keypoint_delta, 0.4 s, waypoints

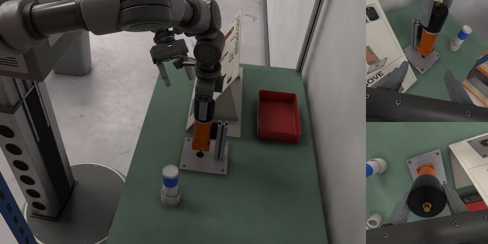R 80 710 794, 0 100 0, 20 0 98, 59. L 5 716 935, 35 63 -70, -89 0 -45, 70. Base. Camera 1704, 2 70 72, 100 -2 0

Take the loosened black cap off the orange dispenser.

R499496500563500526438501473 L499500500 B500500500
